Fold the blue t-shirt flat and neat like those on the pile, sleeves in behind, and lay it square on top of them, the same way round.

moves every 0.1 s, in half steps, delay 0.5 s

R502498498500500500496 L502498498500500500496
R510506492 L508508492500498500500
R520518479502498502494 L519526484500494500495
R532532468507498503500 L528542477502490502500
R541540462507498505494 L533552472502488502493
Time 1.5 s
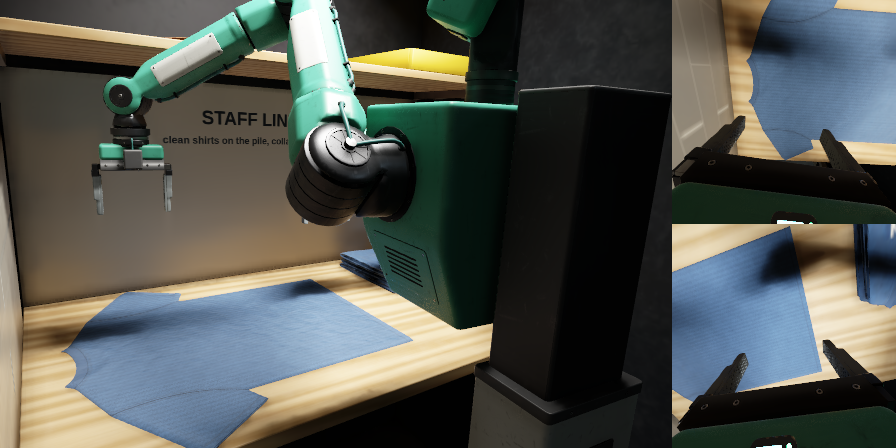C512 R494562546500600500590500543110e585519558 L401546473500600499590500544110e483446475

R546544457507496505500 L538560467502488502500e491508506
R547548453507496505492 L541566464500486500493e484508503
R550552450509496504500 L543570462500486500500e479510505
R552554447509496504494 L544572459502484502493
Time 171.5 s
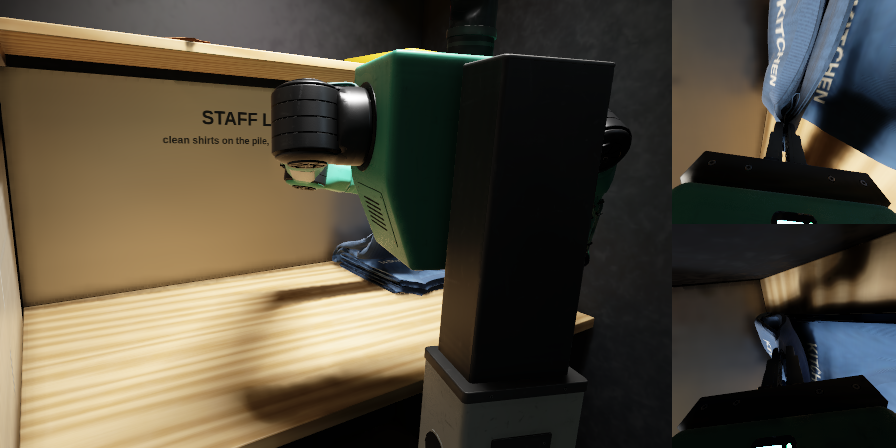C512 R585585637459568561538573444007e638572520 L539583605459568561538574444005e481525526

hold
R500496498 L500496498
R498496500 L500496500
hold
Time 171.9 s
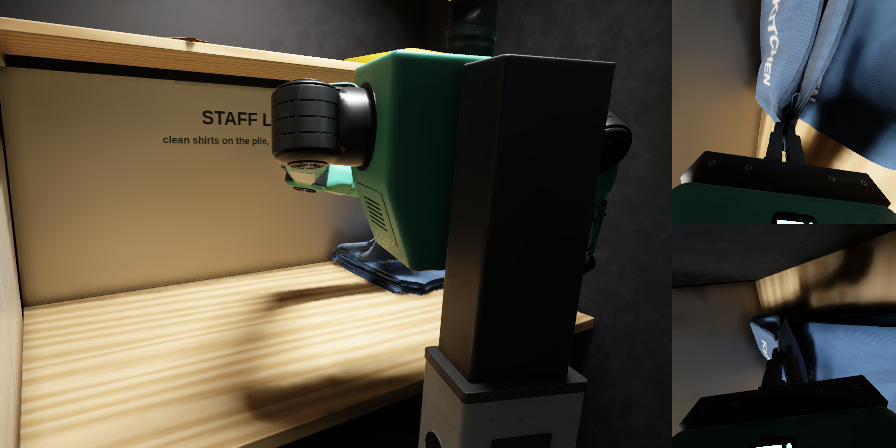C512 R587588635459568561538573444007e640573517 L540585604459569560539573444005e482526525

L498498498
hold
hold
hold
hold
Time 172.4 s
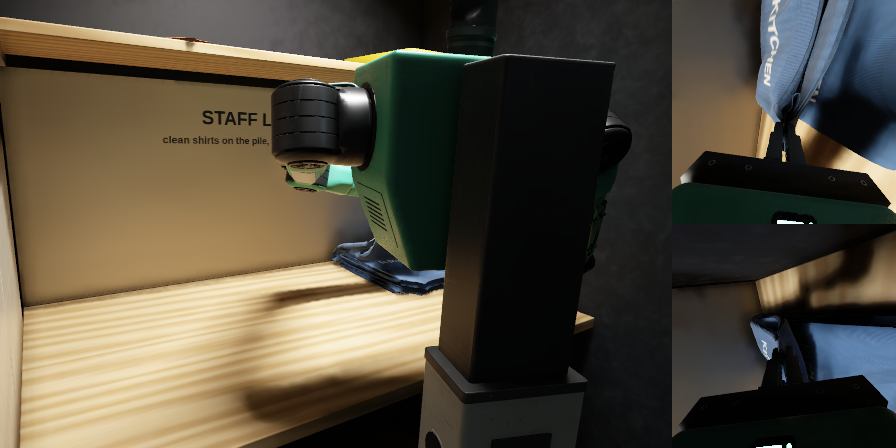C512 R587587636459568561538573444007e640573517 L540585604459569560539573444005e483526525

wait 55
R505508487500500498500 L505508487
R511518477498498498500 L513520475
R516522472 L517526467
R517518474 L517526467500498500500
R514522472 L516526470
R512522473500498498500e507510478 L514526470498498498500
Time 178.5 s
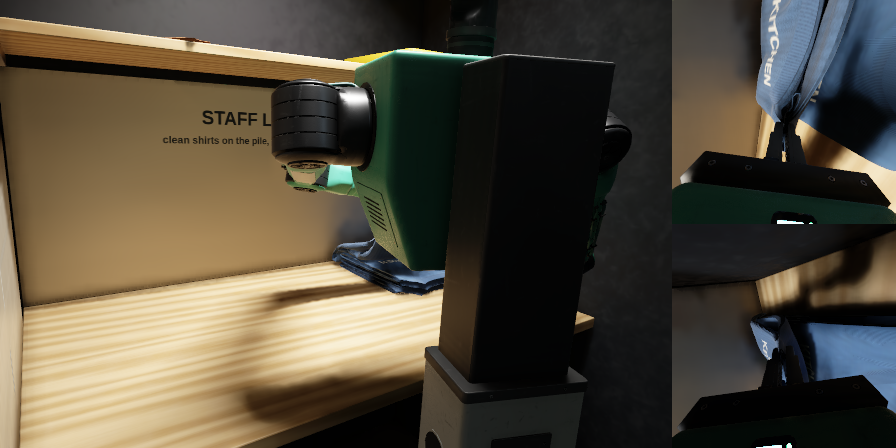C512 R587587636459568561538573444007e640573517 L540585604459569560539573444005e482526525

R512522473 L514526470498498498500
R512520473 L514526470
R513518475498498500500 L514522472498498500500
R513516477498496498500 L515520474498498498500
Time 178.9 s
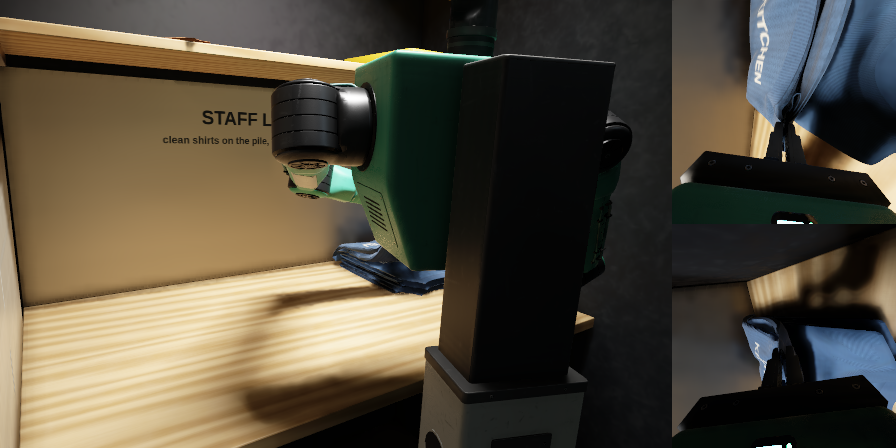C512 R590593630459569560539573444007e645576511 L544591597459568560539573444005e485530524

R512514479 L515520474
R510516479498498498500 L511520475500496498500
R510514479 L510520473
R510512479500498498500 L511518475498498498500
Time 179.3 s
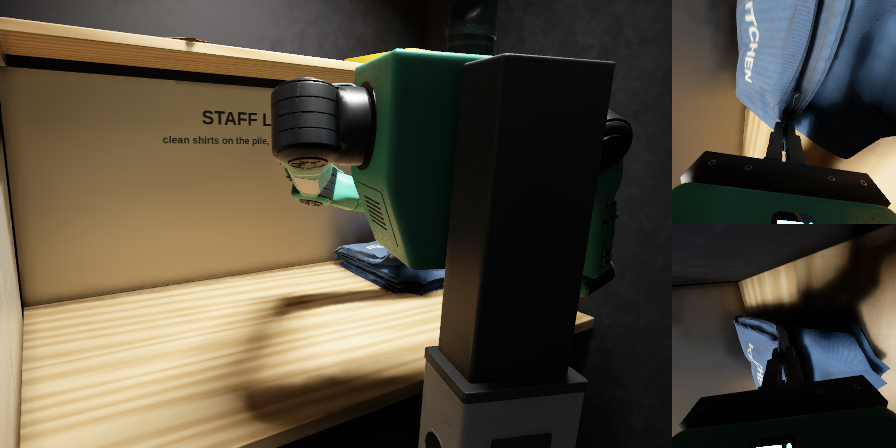C512 R593598625458569559540572444007e647577507 L547596592458569559540572444005e486533523

L509510484
R501502494
R500498498 L499500496
R500498498498500500500
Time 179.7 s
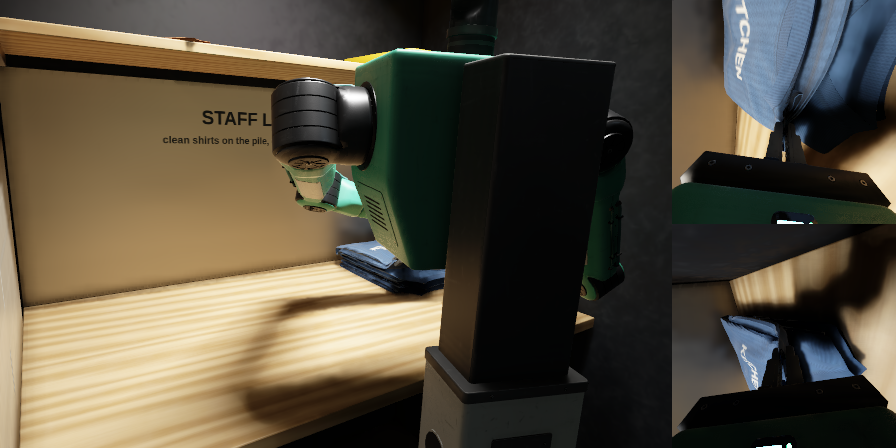C512 R596601621458570557542571444007e650578503 L550601588458570557542571444005e489537522

hold
hold
hold
hold
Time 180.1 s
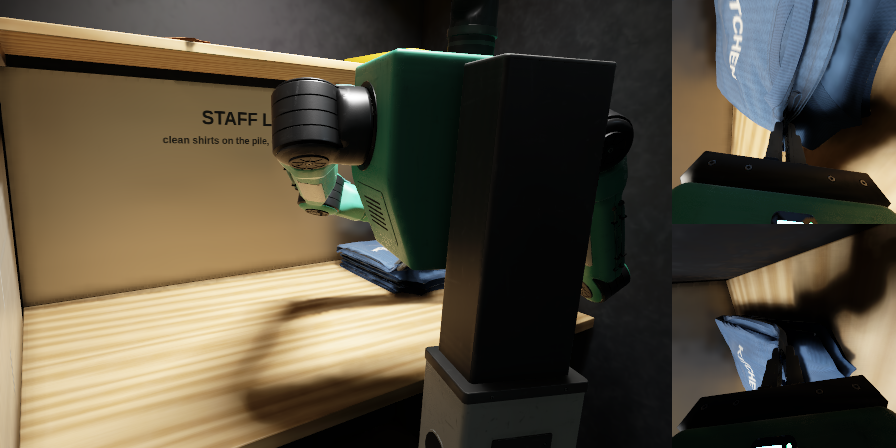C512 R597603619457570557543571444007e652578501 L551603585458571557543571444005e490539521

R499498494502500502500 L501498494502500502500e509494502
R500496492507500503500 L502496491505498505500
R504494491509500504500e500512482 L504494489508498507500
R504494489510500506500 L502494489510500506500
R502494489510500508500 L502494489510500508500
R502494489510500508500 L502492489510500508500
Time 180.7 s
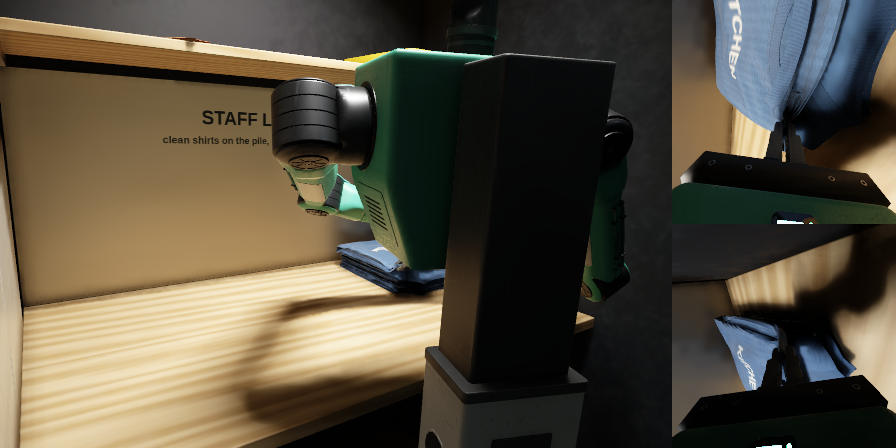C512 R597603619457570556542571444007e652578501 L551603585458571557543571444005e491538521

R502494491508500507500 L504494489508500507500
R502494491507498505500 L502494491507500505500
R501494496505500503500
hold
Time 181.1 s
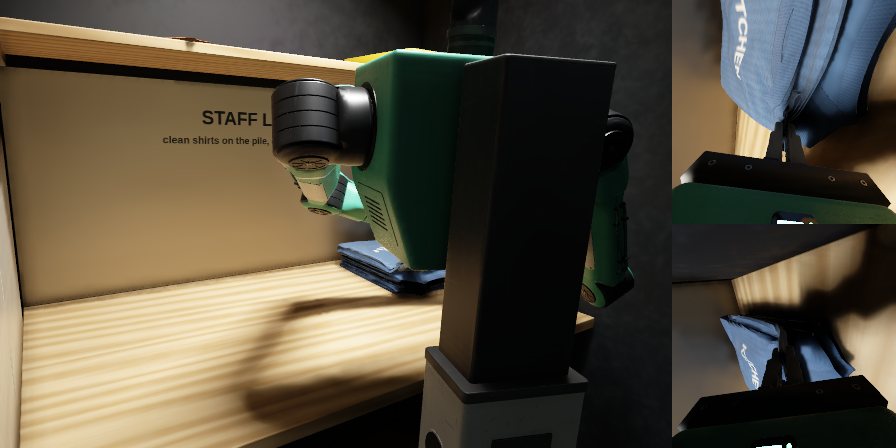C512 R597603618454565561540576449007e653581496 L552603584454565561539576449005e493538521

hold
hold
L499498496
hold
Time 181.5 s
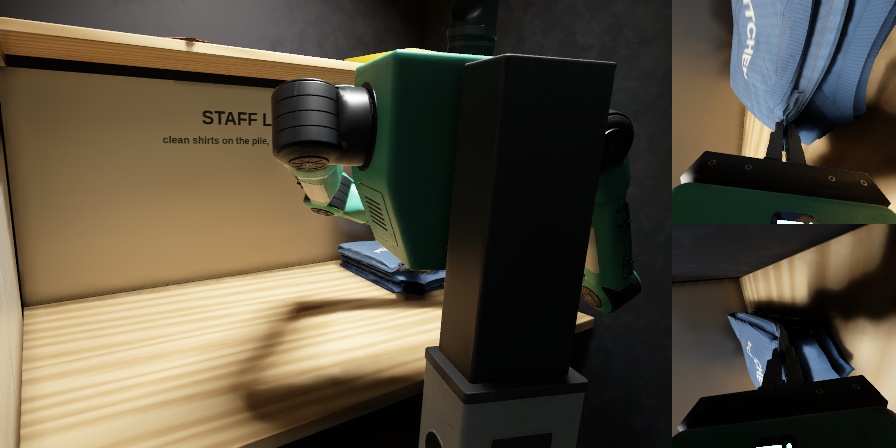C512 R598602617451560564537580453007e654581494 L553602582451560564536580453005e494539521

L499500496
hold
hold
hold
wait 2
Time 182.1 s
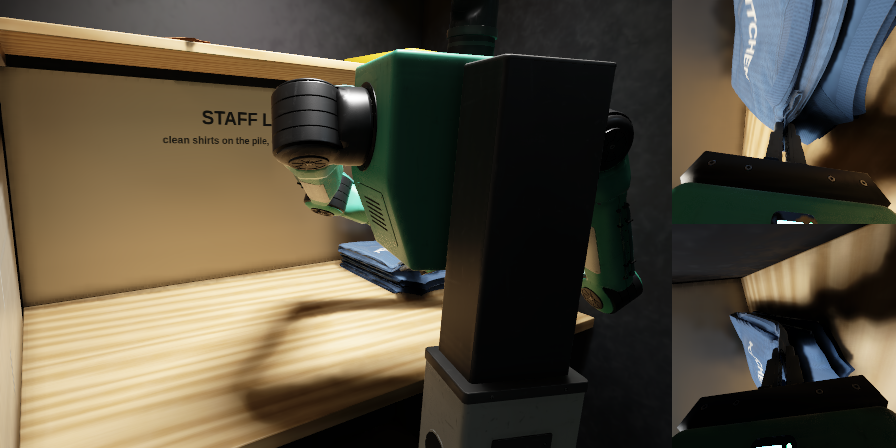C512 R598602617451559564536581453007e654581493 L553602582451559564536581453005e495539521

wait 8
R496492499500500500511 L496492499500500502513
R494488501500500500515 L494488501500500502517
R495488503 L495490503
R496492501 L496492501
R502492491 L502490491
R508488482 L511488483
R517484476 L517486476
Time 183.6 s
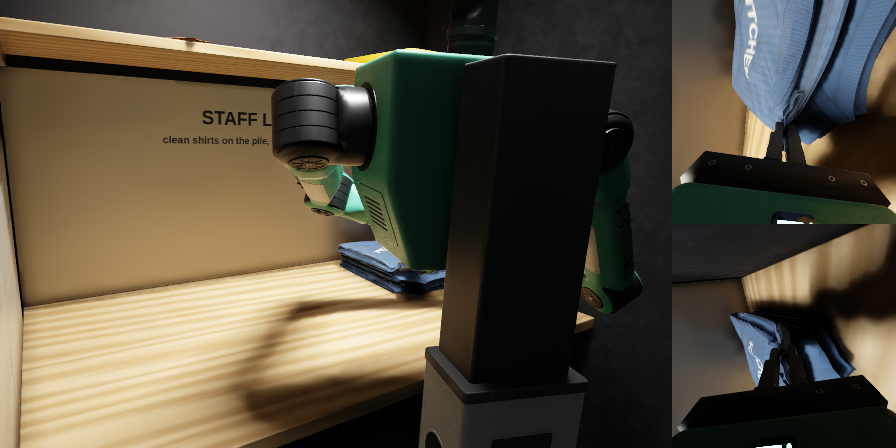C512 R598601617451559564536581453021e654581493 L553601582451559564535581453005e495539521

R520482471502498500503 L520482471
R520480469 L522480469
R520478469500500500505e520496477 L522476469500498498508
R522466469496500499500e521492485 L522468469497500497500
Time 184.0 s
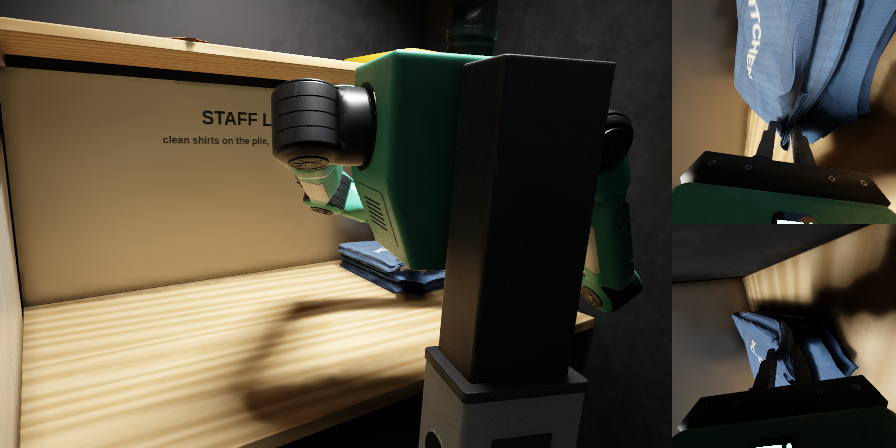C512 R598600616451559564536581453022e655581493 L553600581451559564535581453022e494538521

R522456469493500495510 L522456469495500495510
R520444471490500492500 L518444471490500492500e500474510
R517440474488500490500 L517442476488500490500
R509458484 L509460484490500494500
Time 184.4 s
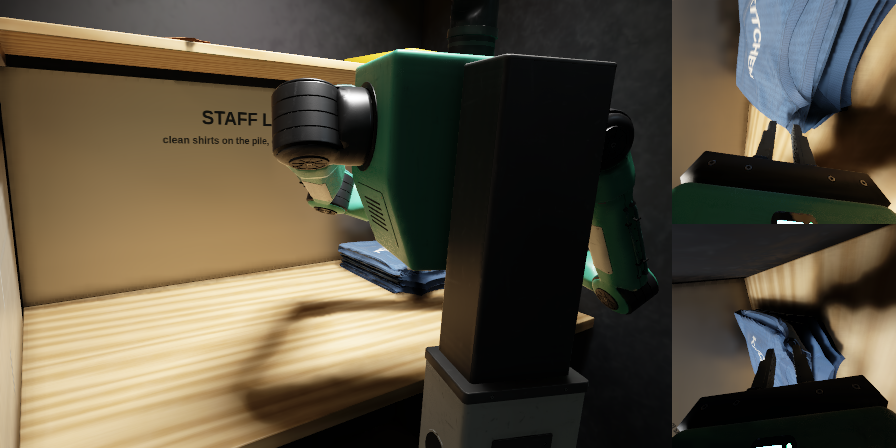C512 R602596611451559564536581454030e659580489 L557596576451559564536581453022e496538521

R501484494497500497500
R498498498
L498498498
hold
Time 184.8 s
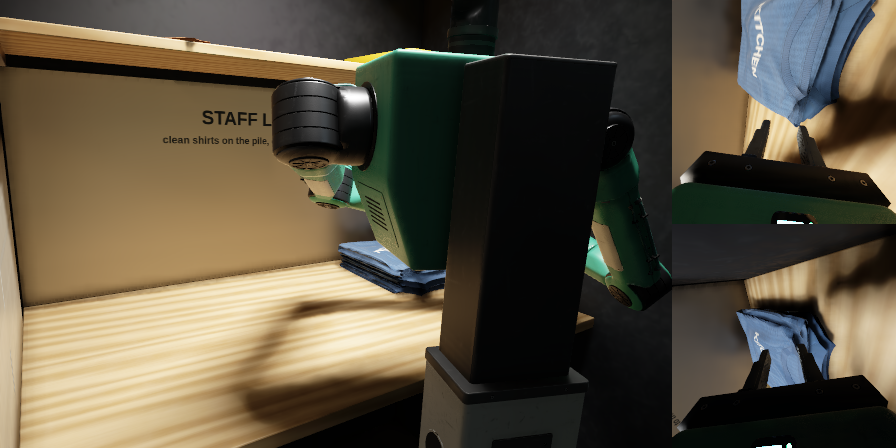C512 R607585604454565560540576448040e667575488 L562585570454565560540576448040e496533523

hold
hold
L498498498
hold
